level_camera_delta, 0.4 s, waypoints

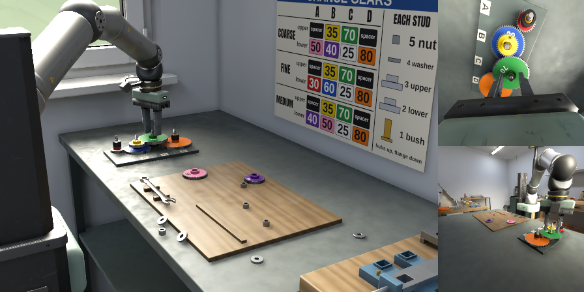R -202 444 1489, 0 100 0, -77 0 64, 34. Base. Camera 506, 0 32 95, 100 1 0

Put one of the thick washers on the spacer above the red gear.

R505463468500503500503
